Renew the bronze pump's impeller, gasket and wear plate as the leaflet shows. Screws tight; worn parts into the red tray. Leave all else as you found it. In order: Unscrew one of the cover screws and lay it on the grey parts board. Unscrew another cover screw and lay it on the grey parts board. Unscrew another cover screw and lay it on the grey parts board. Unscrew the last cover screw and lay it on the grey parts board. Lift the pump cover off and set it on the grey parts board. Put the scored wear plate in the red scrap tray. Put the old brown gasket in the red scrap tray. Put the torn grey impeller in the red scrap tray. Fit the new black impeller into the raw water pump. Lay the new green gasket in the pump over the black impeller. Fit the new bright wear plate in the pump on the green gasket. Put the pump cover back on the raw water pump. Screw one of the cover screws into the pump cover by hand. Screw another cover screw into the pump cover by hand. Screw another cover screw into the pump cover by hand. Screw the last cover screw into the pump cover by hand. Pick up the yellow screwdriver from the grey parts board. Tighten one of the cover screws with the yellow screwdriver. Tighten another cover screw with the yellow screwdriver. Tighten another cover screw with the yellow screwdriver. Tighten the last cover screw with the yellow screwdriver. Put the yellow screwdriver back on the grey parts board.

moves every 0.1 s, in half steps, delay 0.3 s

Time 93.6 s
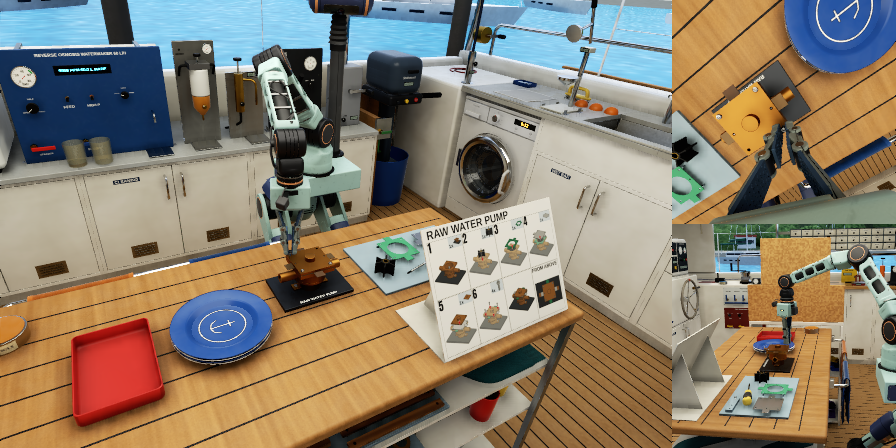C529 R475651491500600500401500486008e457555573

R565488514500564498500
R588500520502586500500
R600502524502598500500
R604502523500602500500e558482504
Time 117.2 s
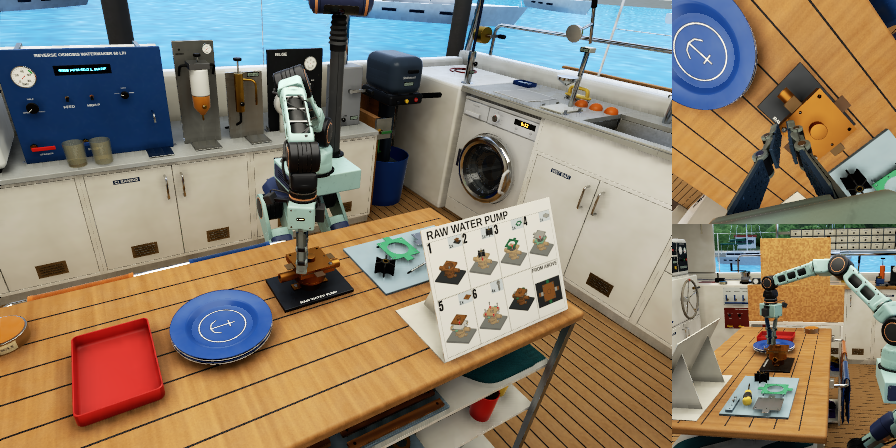C529 R483654474500600500526500597013e472564559

R500500500500620500500
R500500500500620500500
R500500500500616500500
R500500500500618500500
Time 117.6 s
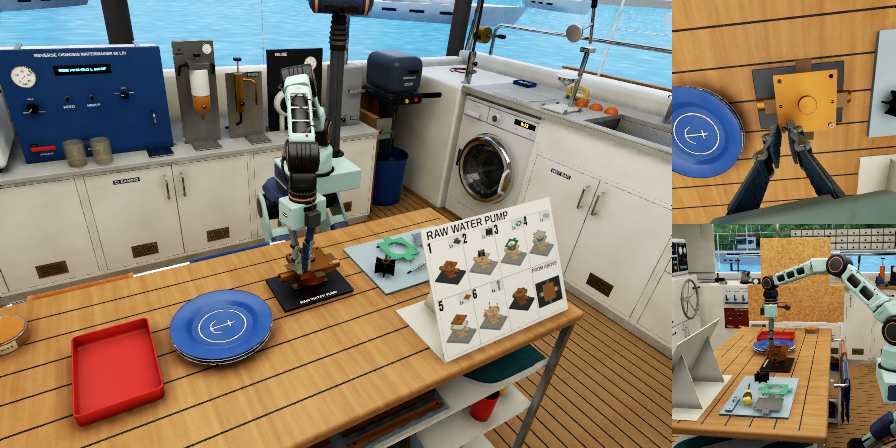C529 R483654474500600500591500541013e478563559

R502502500500618498500
R500500500500618498500
R500500500500618500500
R500500500502618500500
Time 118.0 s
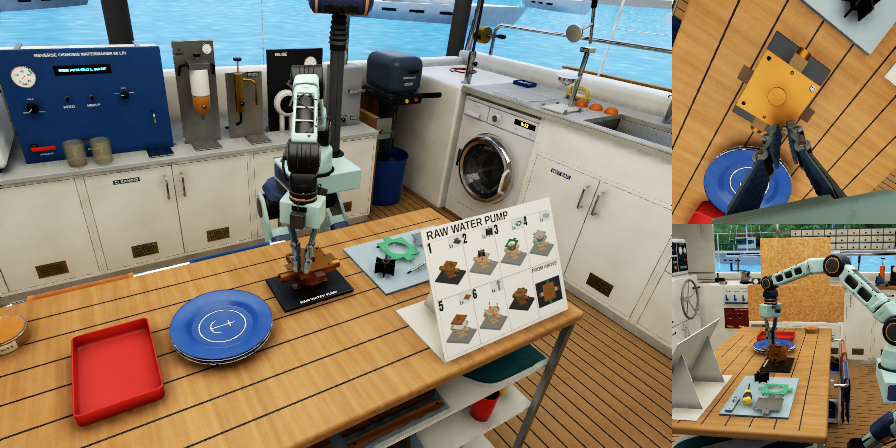C529 R484654474500600500590500455013e483562559

R500500500500618500500e518502499
R498500500500618500500
R500502502500618500500
R502502500500618500500
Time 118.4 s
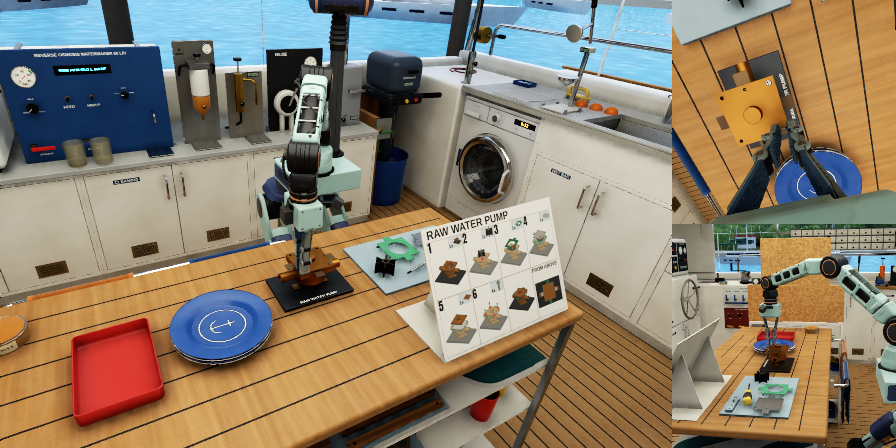C529 R483654473500600500522500402013e488563559

R502500500500618500500
R500500500500620500500
R500502500500618500500
R500502500500600500500
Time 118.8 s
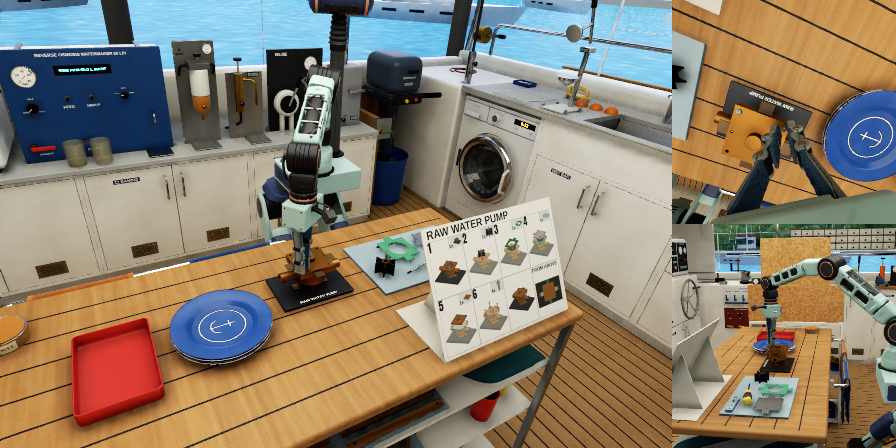C529 R484654474500600500438500422013e493563558

R500500500500570500500
R500500500500546500500
R500502500500538500500
R500502500500538500500
